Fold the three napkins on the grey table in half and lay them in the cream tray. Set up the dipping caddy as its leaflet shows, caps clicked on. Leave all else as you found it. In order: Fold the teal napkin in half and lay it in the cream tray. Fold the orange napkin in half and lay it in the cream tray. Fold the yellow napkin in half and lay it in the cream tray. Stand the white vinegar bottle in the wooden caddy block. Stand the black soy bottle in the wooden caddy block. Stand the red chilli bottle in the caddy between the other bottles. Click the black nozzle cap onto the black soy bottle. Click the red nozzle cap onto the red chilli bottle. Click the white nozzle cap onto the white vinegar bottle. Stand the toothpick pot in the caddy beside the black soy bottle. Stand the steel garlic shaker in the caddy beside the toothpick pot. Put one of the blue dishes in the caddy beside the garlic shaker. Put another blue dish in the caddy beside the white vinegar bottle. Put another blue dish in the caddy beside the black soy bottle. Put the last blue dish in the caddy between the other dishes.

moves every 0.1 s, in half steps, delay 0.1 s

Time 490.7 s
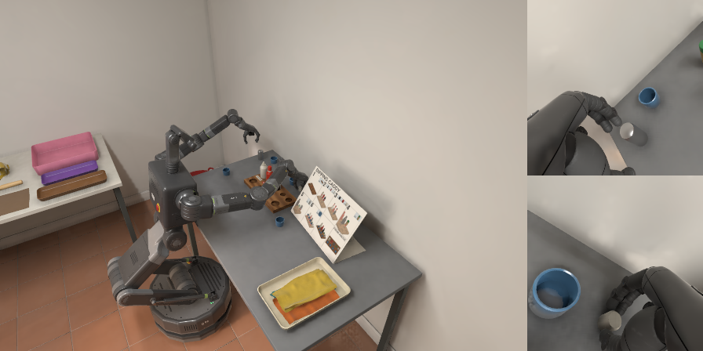C536 R547818654500600499593500537028t515527624i524570625m507570625r490540565l479539559e484773577 L473782735500600500406500466053t515487624i524419625m506419625r490460566l479461560e382772718

Ri500494500
Rt500505500i500494500m500495500
Rt500504500i500496500m500495500
Rt500504500i500495500m500495500
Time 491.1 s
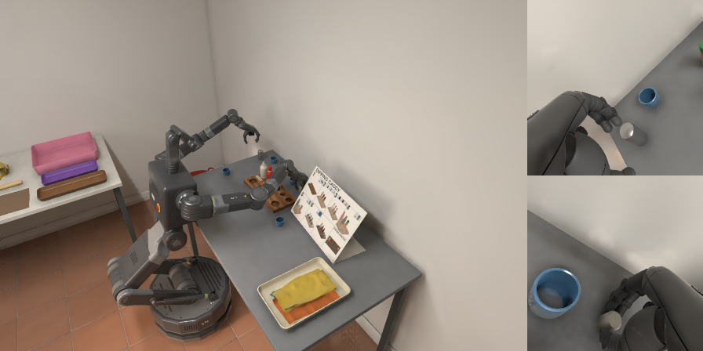C536 R547818654500600499593500538020t515529624i524565626m507565625r490540566l478539560e484773577 L473782735500600500406500466053t515487624i524419625m506419625r490460566l479461560e382772718

Rt500499500i500494500m500499500
Rt500501500i500499500m500499500
R497498497t501515496i499495498m499493497r500500499l500500498
Rt503527491i498490496m499488495r500500497l501500497
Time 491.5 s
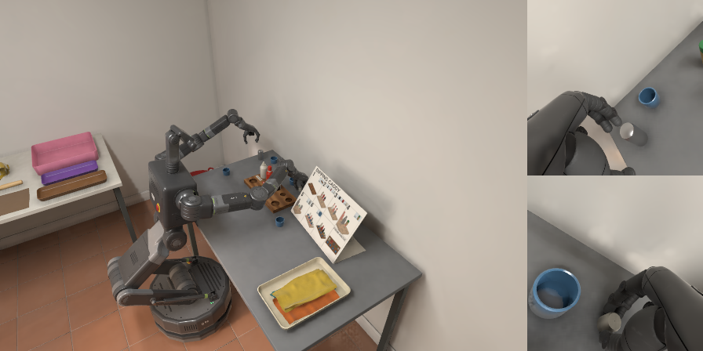C536 R547818654500600499593500538019t515528625i524562626m507563626r490540566l478539560e484773577 L473782735500600500406500466053t515487624i524419625m506419625r490460566l479461560e382772718

Rt503523491i498490496m499490495
R499492496t503525490i498488495m500488494r500500497l501501497
R499486496t502524491r500500497
R500472498i498486495l500500498
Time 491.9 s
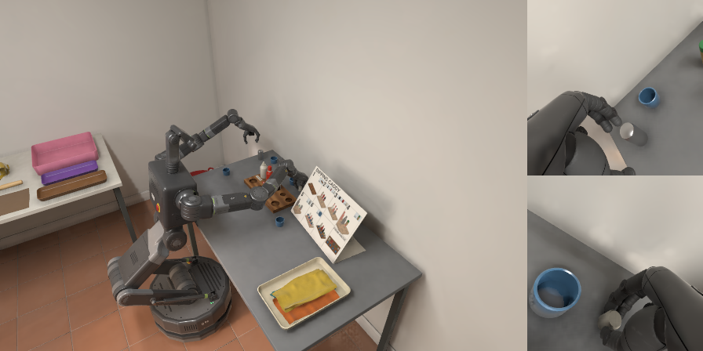C536 R547817654500600499593500538014t516532624i524563625m506562625r490540562l479540556e484773576 L473782735500600500406500466053t515487624i524419625m506419625r490460566l479461560e382772718

R500462498m499488495r500500497l500500498
R498442498t502525490l500500498
R494424501502498500500t502526489r500501497l500501498
R487406507502494500500t502527489i497486495m499487494l500501498
